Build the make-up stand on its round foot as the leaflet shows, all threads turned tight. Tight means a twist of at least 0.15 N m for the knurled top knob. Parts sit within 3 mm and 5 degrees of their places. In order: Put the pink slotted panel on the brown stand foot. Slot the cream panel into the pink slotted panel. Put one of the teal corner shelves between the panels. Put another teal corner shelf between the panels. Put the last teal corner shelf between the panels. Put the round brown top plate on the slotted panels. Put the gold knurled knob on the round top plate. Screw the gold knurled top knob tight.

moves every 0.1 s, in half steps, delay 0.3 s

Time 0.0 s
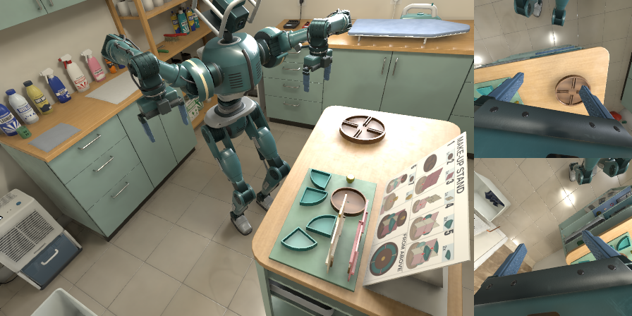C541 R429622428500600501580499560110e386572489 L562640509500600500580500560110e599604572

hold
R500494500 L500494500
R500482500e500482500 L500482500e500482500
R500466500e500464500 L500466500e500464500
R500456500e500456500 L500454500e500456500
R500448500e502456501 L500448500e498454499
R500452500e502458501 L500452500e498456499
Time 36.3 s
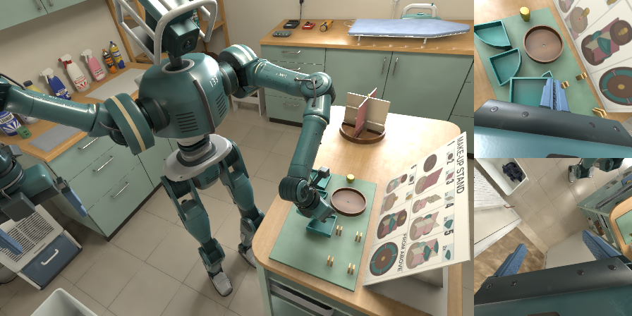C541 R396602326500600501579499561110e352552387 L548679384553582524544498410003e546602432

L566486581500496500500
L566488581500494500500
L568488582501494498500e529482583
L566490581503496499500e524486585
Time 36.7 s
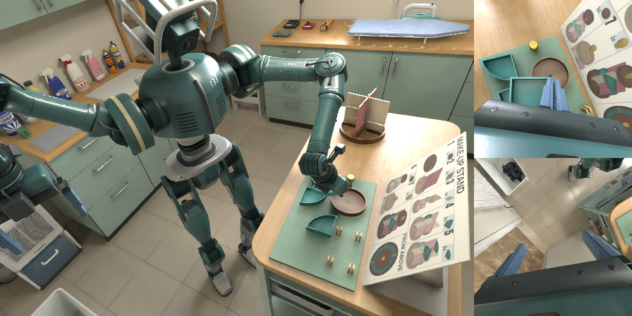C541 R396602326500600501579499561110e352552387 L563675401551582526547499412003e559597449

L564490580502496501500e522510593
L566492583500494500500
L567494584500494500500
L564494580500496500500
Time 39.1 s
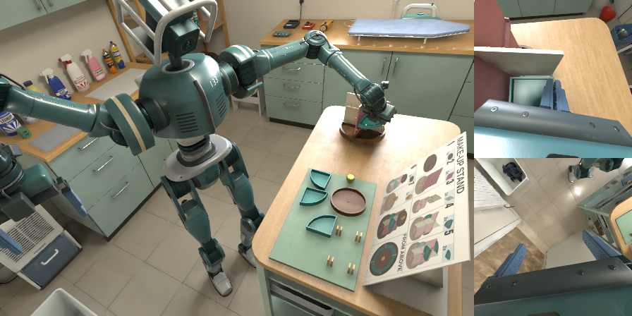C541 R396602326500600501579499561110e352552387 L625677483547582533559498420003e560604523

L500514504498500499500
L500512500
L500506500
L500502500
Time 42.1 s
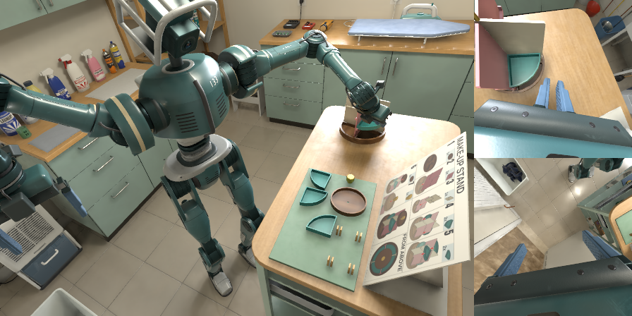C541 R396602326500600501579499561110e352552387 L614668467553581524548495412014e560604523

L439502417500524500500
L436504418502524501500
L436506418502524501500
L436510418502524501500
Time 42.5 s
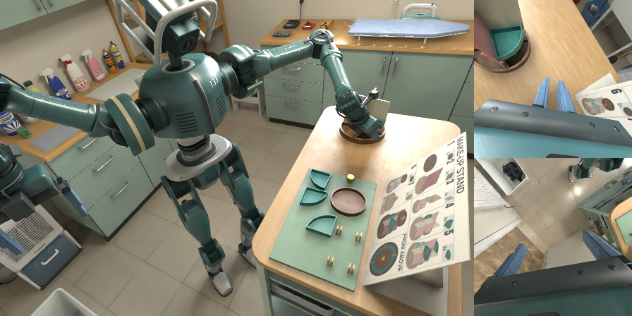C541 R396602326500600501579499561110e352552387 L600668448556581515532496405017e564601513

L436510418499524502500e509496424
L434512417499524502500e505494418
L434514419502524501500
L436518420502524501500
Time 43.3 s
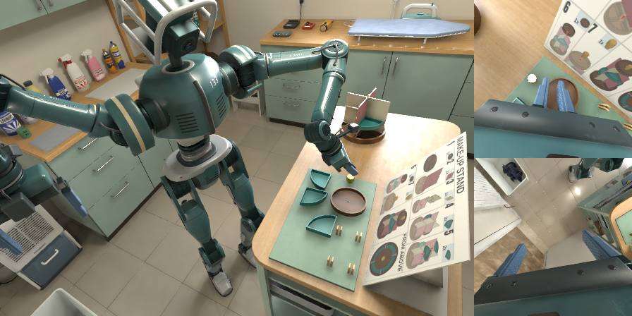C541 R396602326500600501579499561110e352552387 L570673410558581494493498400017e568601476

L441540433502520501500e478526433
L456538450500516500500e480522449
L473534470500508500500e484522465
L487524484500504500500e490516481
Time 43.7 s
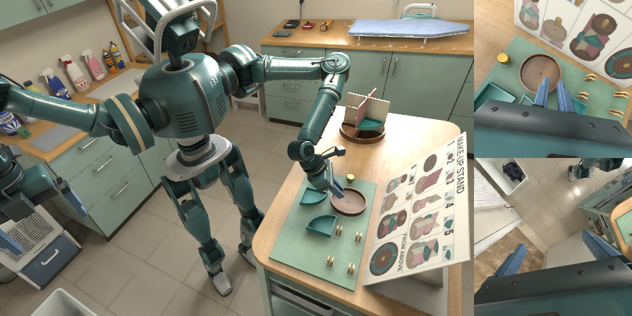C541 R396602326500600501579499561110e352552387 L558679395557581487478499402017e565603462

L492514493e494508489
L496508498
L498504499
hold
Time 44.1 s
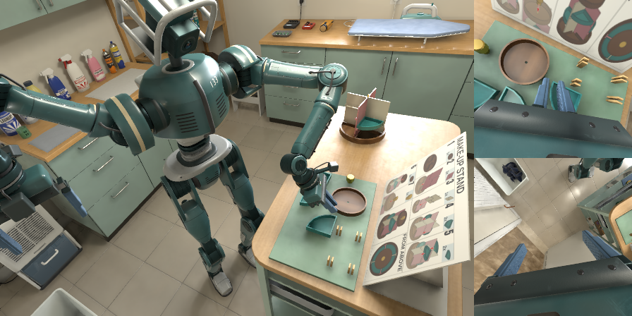C541 R396602326500600501579499561110e352552387 L552686389556581484472500404017e561608453

hold
hold
L501510498
L501522498
L501530498
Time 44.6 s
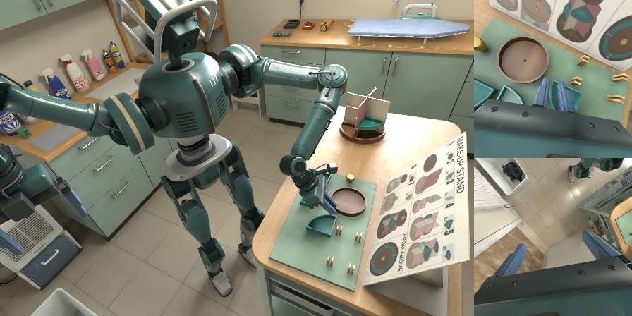C541 R396602326500600501579499561110e352551387 L552687389556581483472500404017e561609452

L500532500
L500528500
L498520499
hold
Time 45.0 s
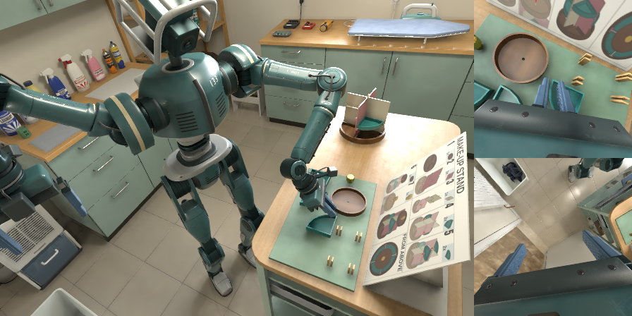C541 R396602326500600501579499561110e352551387 L552691388556581483472500404017e560611451

L500502500
L500502500500500500483
hold
hold
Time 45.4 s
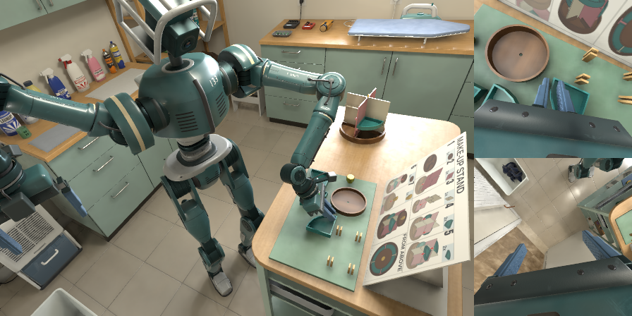C541 R396602326500600501579499561110e352551387 L552695388556581483472500404017e559614450

hold
hold
L500500500
hold
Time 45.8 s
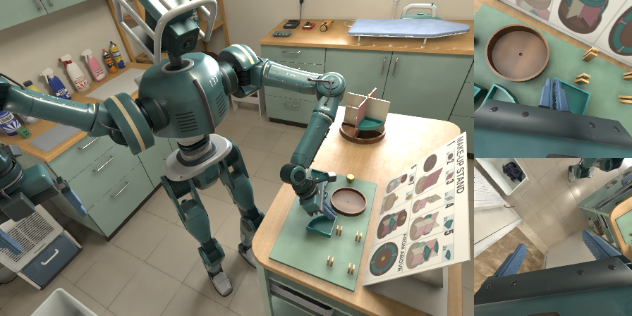C541 R396602326500600501579499561110e352551387 L552695388556581483472500404004e559614450

hold
L502482501
L502458501
L503432503e513456516
L504414510e516444524
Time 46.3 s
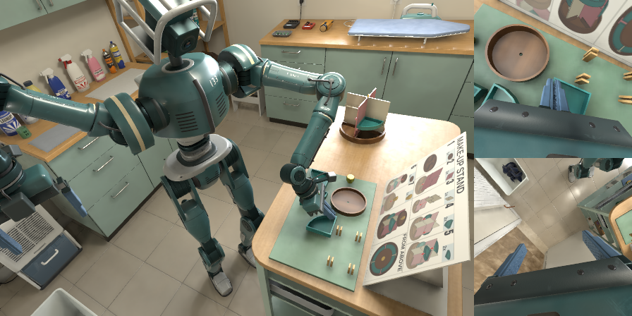C541 R396602326500600501579499561110e352551387 L552695388556581484472500404003e559614450

L510402519500502500500e517442537
L517398528e517442548
L522402537502502501500e517446559
L525406545502502501500e519452575
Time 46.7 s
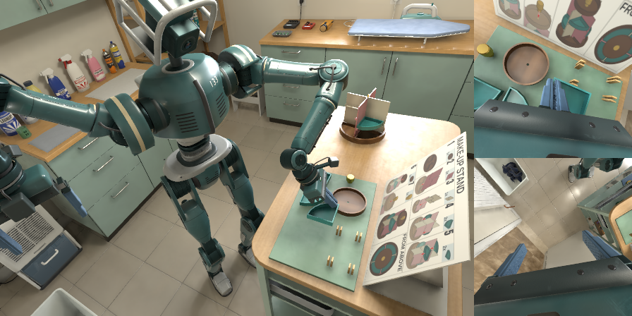C541 R396602326500600501579499561110e352552387 L553676391556581482471499404003e563602456

L529412555500502500500e515458584
L533418563500504500500e511466595
L537426569
L541434575500502500500
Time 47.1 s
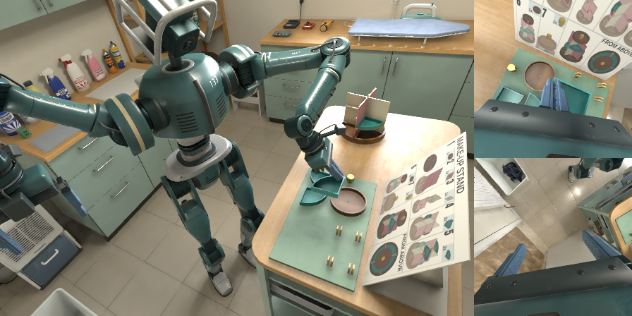C541 R396602326500600501579499561110e352552387 L557657399555582482469499405003e566593468

L543440580500502500500
L544446583502502501500
L547452586502502501500
L548458589501502498500
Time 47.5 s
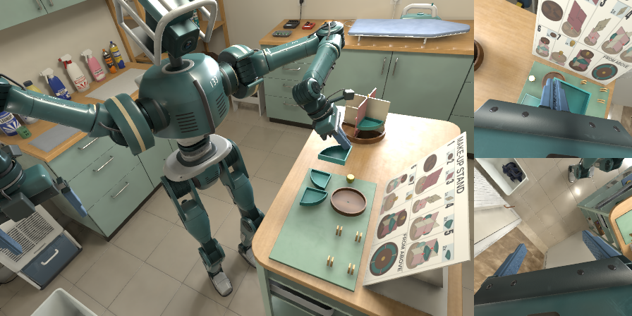C541 R396602326500600501579499561110e352552387 L566641415554581480467499406003e567589491

L547464591501504498500
L548470593
L548474593500502500500
L550478594500502500500
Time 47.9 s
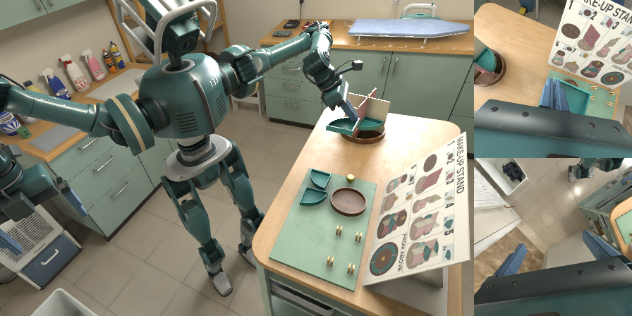C541 R396602326500600501579499561110e352552387 L576631435554581479464499407003e562594516

L550484594500504500500e446562562
L549488596
L549492596500502500500
L551498597503502499500
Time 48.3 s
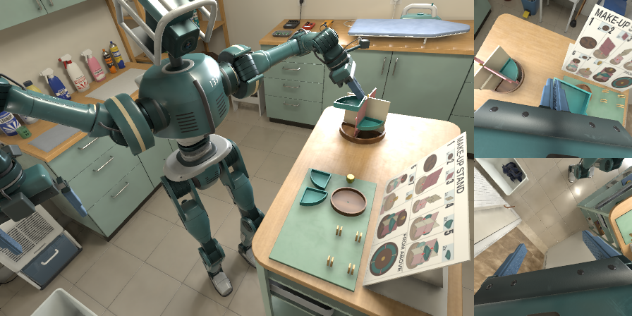C541 R396602326500600501579499561110e352552387 L587625456553581477462499407003e551606536

L549504596503504499500e457540526
L549508596500504500500e462538519
L550512594e465530518
L550518594501502498500e471522512
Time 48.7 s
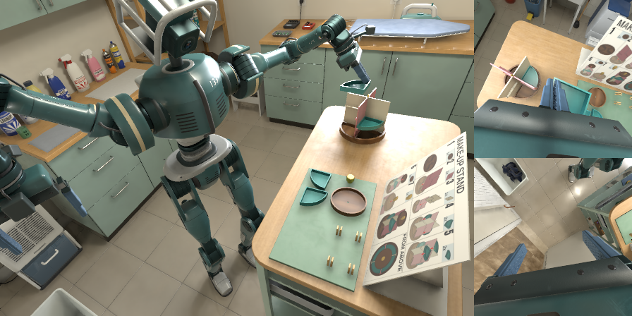C541 R396602326500600501579499561110e352552387 L598624477553581476460499408003e540618545

L548524593501504498500e475520509
L549530591e480516507
L548540589500502500500e483514506
L545550585e485510505
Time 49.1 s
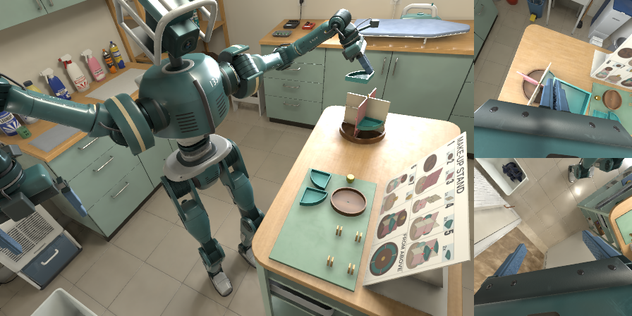C541 R396602326500600501579499561110e352552387 L610628501552581474457499410003e531626550

L541562575501504498500e486514503
L536574566e488514502
L528588548501502498500e487518501
L517598526500502500500e486522498
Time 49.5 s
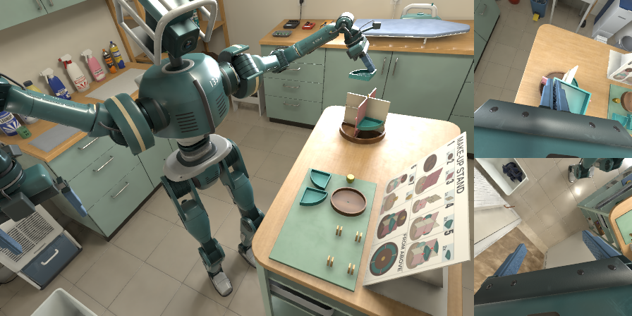C541 R396602326500600501579499561110e352552387 L619637517551581473455498410003e528628551

L504602502500502500500e482530497
L494600483503502499500e480532496
L492584477501502498500e483528495
L491564479500502500500e487520495
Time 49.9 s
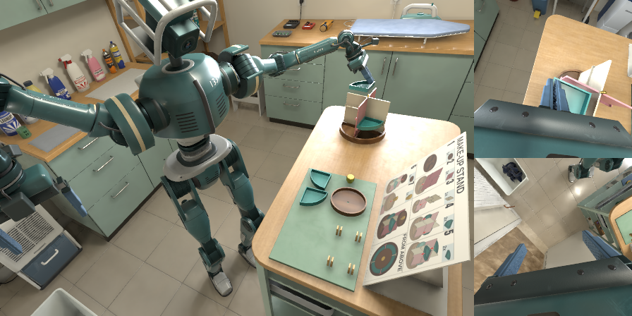C541 R396602326500600501579499561110e352552387 L624657526551581471453498412003e525632551

L495540487
L497522492
L499510497
L498504499
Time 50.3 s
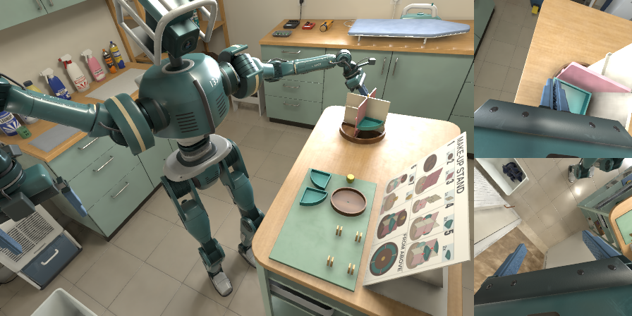C541 R396602326500600501579499561110e352552387 L623675522551581472452499412003e521638550

hold
hold
L500500500
hold
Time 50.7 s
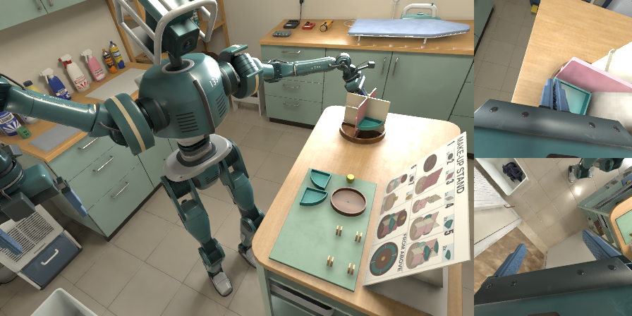C541 R396602326500600501579499561110e352552387 L623677521551581472452499412003e521639549

L501500498
L500504494503500497500
L499508487506500496500
L498510488506500496500
L499512491504500495500
L500514496
L499512497
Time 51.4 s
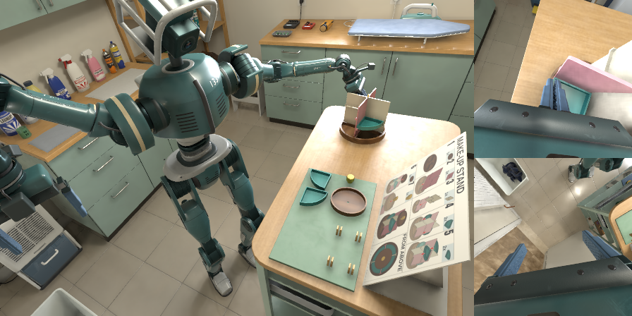C541 R396602326500600501579499561110e352552387 L623678520552581474452502412003e521639549

L498508499
hold
hold
L502502501502500501510
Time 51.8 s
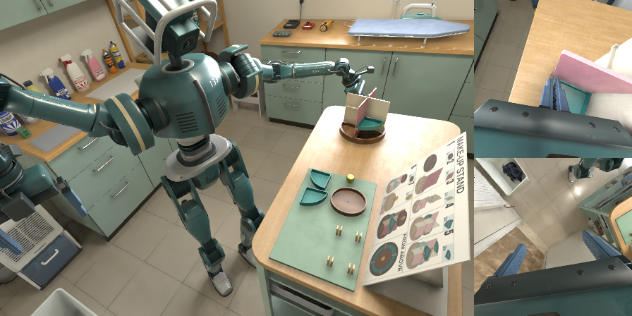C541 R396602326500600501579499561110e352552387 L622680519554580475452504412003e520640549

hold
L500502500
hold
L500490500
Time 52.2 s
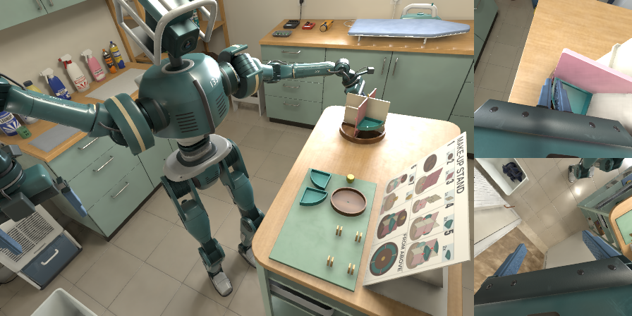C541 R396602326500600501579499561110e352552387 L623681519554581475452505412012e520640549

L499472502e500500500
L501450507e503492503
L504434512500502500500e510480506
L497420512502508505500e517470507
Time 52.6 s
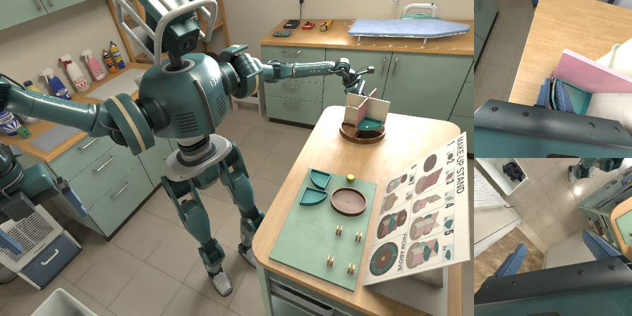C541 R396602326500600501579499561110e352552387 L622679519554581475452505412013e520639550

L487408501505514509500e521464506
L467412480506520511500e519466508
L446432452507522514500e510474506
L434456434508522512500e505484504
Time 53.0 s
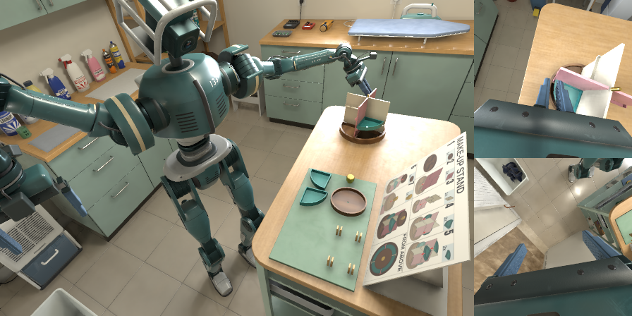C541 R396602326500600501579499561110e352552387 L622663521551582474449505414013e522636551

L430476424508522512500e501490503
L426494418508522512504e504492502
L426504416510524513500e506490502
L426510416510524513500e514488497
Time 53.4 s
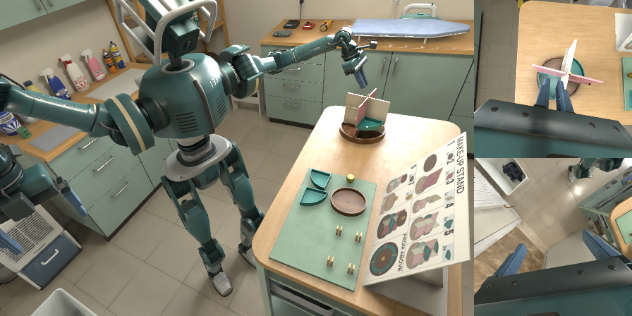C541 R396602326500600501579499561110e352552387 L610650510539588472435505424013e524630552

L426516416510522513500e517488496
L427520419509522510500e523484492
L430524417509522510500e530478491
L431528420511522511500e539474484
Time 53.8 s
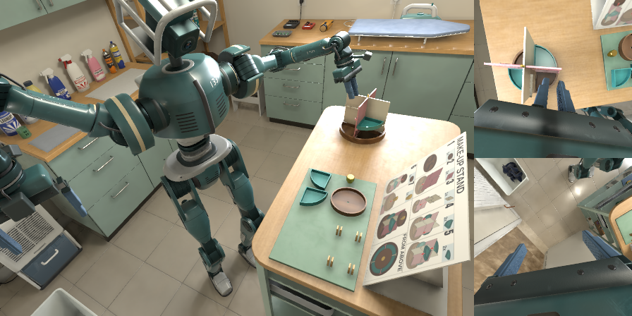C541 R396602326500600501579499561110e352552387 L593651492526593474422504437017e526628552

L431530420511522509500e545472480
L433532421511522509500e555462471
L435536422511522509500e564452459
L435538422510522506500
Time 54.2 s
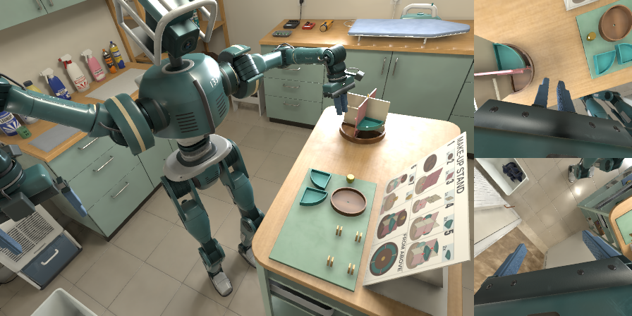C541 R396602326500600501579499561110e352552387 L578656474515596478413503451017e532623550

L436540424511522505500
L437544427513522505500
L439550428512522507500
L443558429512520507500e565464384
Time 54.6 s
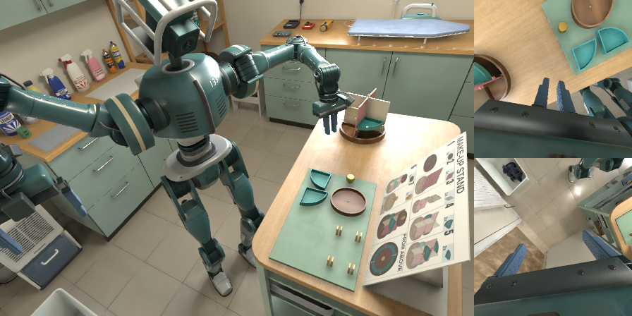C541 R396602326500600501579499561110e352552387 L563665457507599486406502467017e546613541

L447564435511520505500e551480374
L455564447507516503500e535494389
L470556462504510502500
L484544476502506501500
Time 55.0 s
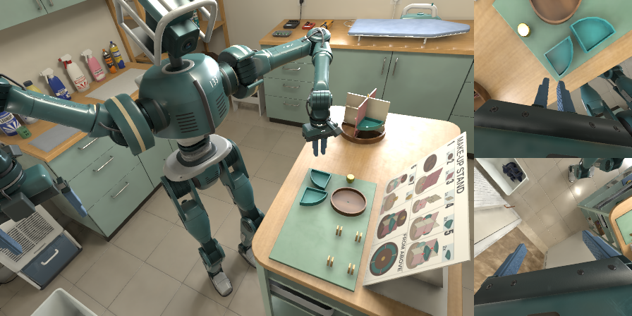C541 R396602326500600501579499561110e352552387 L550677441501600496402500483017e562601517

L493526486
L496514494
hold
L501502498500500500500
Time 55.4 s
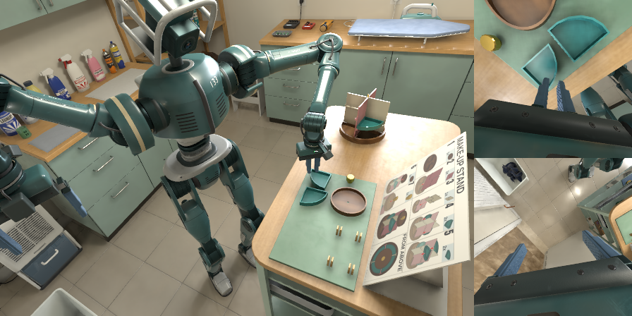C541 R396602326500600501579499561110e352552387 L544688434500600500401500490017e568601498

hold
hold
hold
L500510500
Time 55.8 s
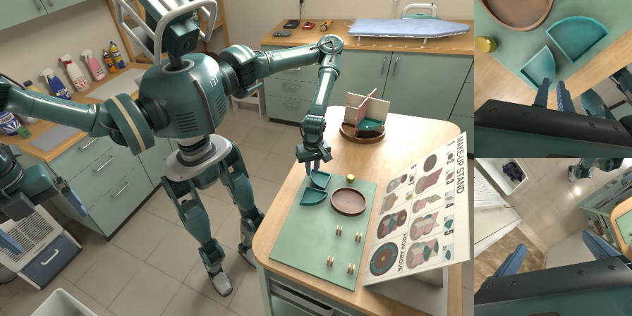C541 R396602326500600501579499561110e352552387 L543689433500600500401500490017e568601496

L498522499e502516496
L498530499e502524494
L499532497e500522496
L501526498499502502500e500514494
L500518500
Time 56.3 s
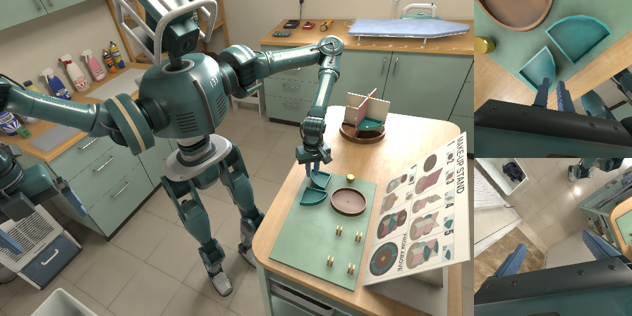C541 R396602326500600501579499561110e352552387 L543692433500600500401500490017e568604495

L499508502500500500500
L500502500
hold
L500500500500500500483
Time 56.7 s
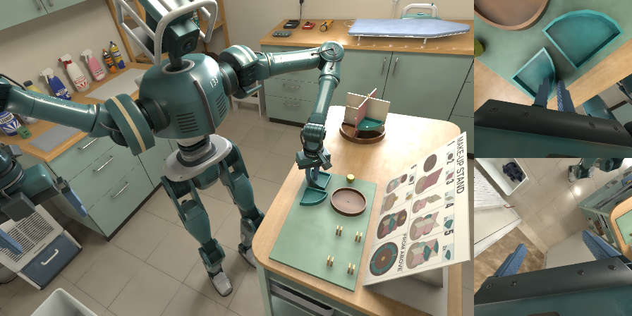C541 R396602326500600501579499561110e352552387 L543697433499600500400499491017e568607494

hold
hold
hold
hold
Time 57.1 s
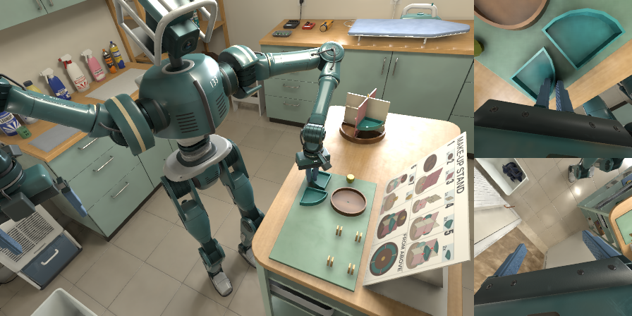C541 R396602326500600501579499561110e352552387 L543697433499600500400499491008e568607494

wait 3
L500484500
L501464503
L509448515
L516440530500502500500
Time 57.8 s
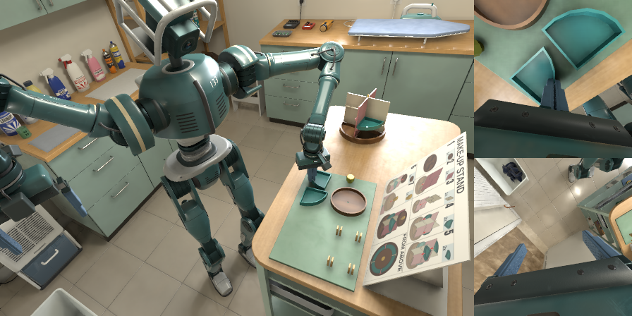C541 R396602326500600501579499561110e352552387 L543697433499600500400499491002e568607494

L526438552500504500500
L535442568502504501500
L540450577502504501500
L543454580500506500500
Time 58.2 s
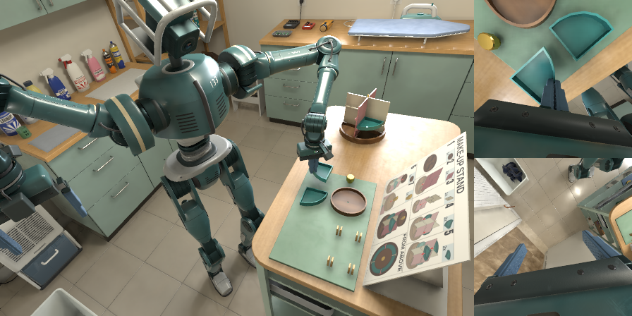C541 R396602326500600501579499561110e352552387 L546685438500600499400499492002e566603508

L545460581500506500500
L546464584503506499500
L550466583503504499500
L550468583502504501500e438532561
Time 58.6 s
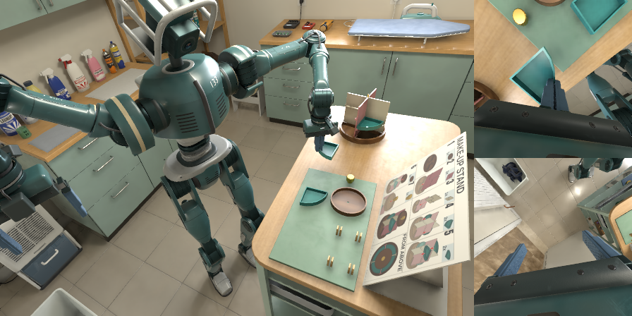C541 R396602326500600501579499561110e352552387 L554675453499600499400499495002e558605527

L550472583502506501500e443530550
L552478584501506498500e447522541
L556484585501504498500e455514531
L559486583502504501500e468512521
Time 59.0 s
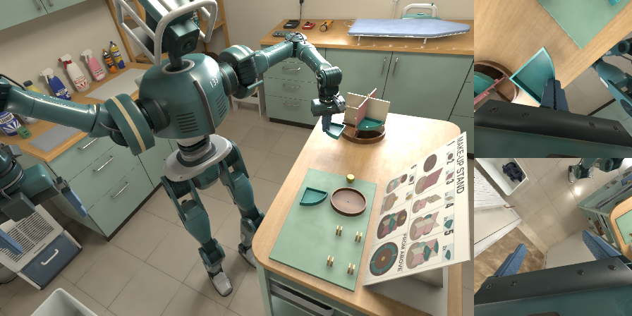C541 R396602326500600501579499561110e352552387 L564667471499600499400499499002e544611544

L561496577502506501500e480508511
L563506569501506498500e489502506
L553516550e497502501
L540518529
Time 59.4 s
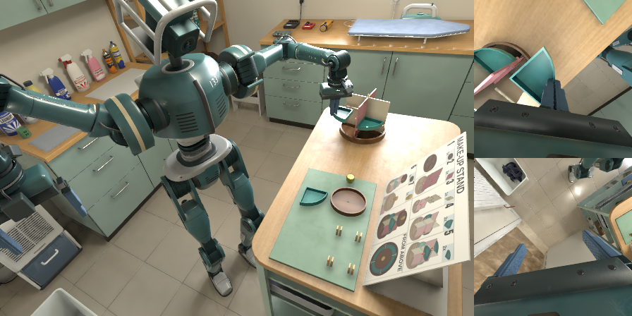C541 R396602326500600501579499561110e352552387 L576663490499600499400499503002e533615551

L524514514
L512510507
L507506503
hold
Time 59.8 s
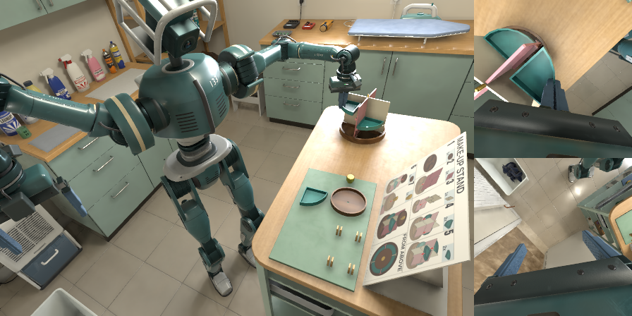C541 R396602326500600501579499561110e352552387 L588666501500600499400500506002e532615552

hold
L500500500
hold
hold
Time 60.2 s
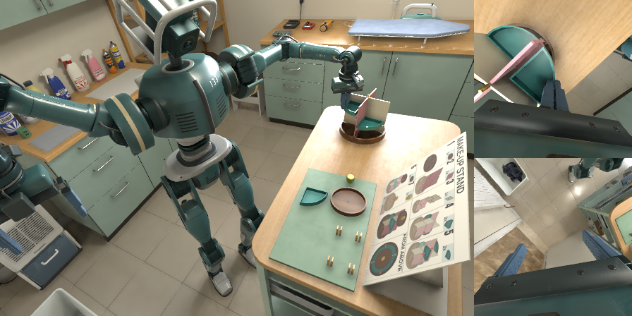C541 R396602326500600501579499561110e352552387 L590667502500600499400500505002e533615551

L506504500500502500500
L512508503
L512510503
L508512501
L504512500
L502510501
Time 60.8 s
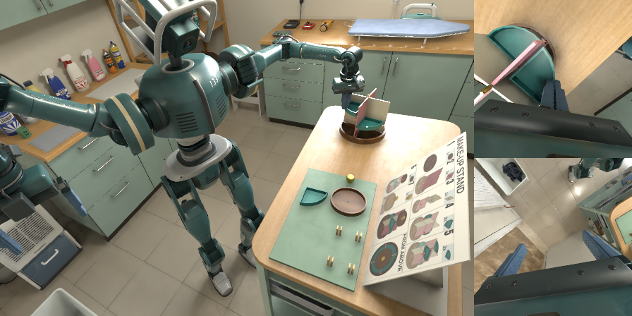C541 R396602326500600501579499561110e352552387 L591668502500600499400500506002e534615551

L500506500
hold
hold
L500502500500500500511
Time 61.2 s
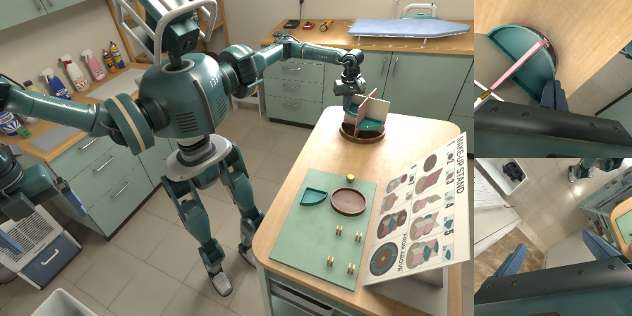C541 R396602326500600501579499561110e352552387 L592671503500600499400500507002e534614550

hold
hold
hold
L502490501
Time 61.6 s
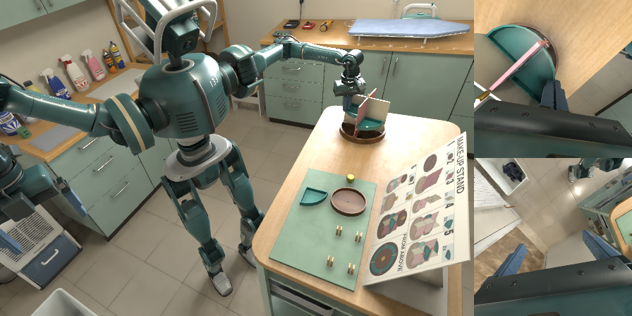C541 R396602326500600501579499561110e352552387 L592671502500600499400500506002e534614550

L500472500
L496460494
L492456484500502500500e506502496
L482462465500508500500e513504490
